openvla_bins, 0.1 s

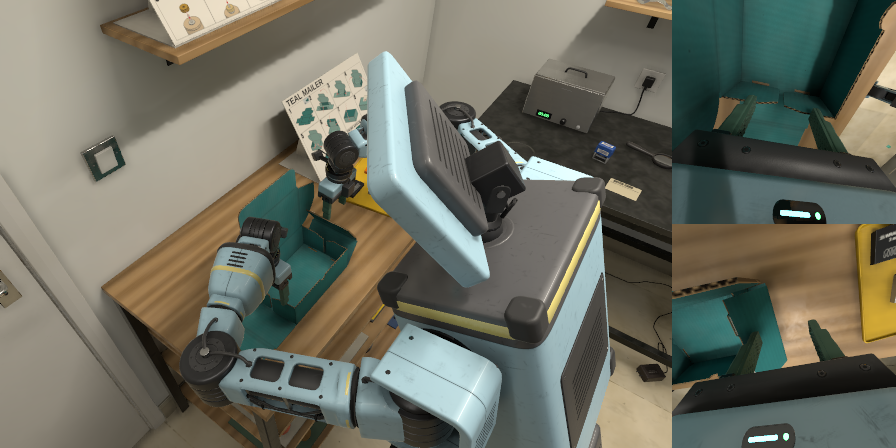R -4 -46 1261, -8 65 75, 57 -59 57, 65. L -160 167 1115, 0 69 72, 82 41 -40, 74. Base. Camera 1802, 1 -70 -72

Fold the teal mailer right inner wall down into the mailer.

124 133 123 131 125 131 168 128 128 128 128 128 128 174 128 128 128
